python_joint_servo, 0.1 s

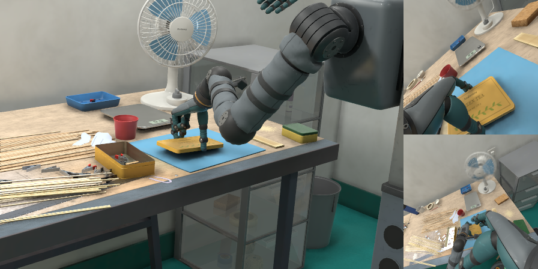R joints 83 48 -38 122 -94 93 -59, 406 -60 429, 6 84 -55, 84 -33 -42, 96, tips 15 -12 123, 21 106 124, 4 106 125, -13 107 122, -28 104 102. L joints 31 12 -37 86 6 -73 36, 532 74 33, 2 0 -100, -100 1 -2, 86, tips 15 5 125, 24 -96 127, 7 -96 125, -10 -41 57, -22 -41 52. Torso joints 721. Camera -729 1229 584, 69 -66 -30, -67 -74 6
right.servo_j([1.456, 0.830, -0.663, 2.134, -1.633, 1.622, -1.029])
right.gripper.move(0.096)
right.move_thumb(0.015, -0.012, 0.123)
right.move_index(0.021, 0.106, 0.124)
right.move_middle(0.004, 0.106, 0.125)
right.move_ring(-0.013, 0.107, 0.122)
right.move_little(-0.028, 0.104, 0.102)
left.servo_j([0.544, 0.215, -0.644, 1.502, 0.102, -1.271, 0.635])
left.gripper.move(0.086)
left.move_thumb(0.015, 0.005, 0.125)
left.move_index(0.024, -0.096, 0.127)
left.move_middle(0.007, -0.096, 0.125)
left.move_ring(-0.010, -0.041, 0.057)
left.move_little(-0.022, -0.041, 0.052)
torso.move(0.721)

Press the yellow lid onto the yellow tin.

left.servo_j([0.545, 0.214, -0.644, 1.500, 0.103, -1.271, 0.635])
left.gripper.move(0.071)
left.move_thumb(0.017, -0.038, 0.124)
left.move_index(0.022, -0.082, 0.129)
left.move_middle(0.006, -0.075, 0.123)
left.move_ring(-0.010, -0.043, 0.056)
left.move_little(-0.022, -0.042, 0.050)
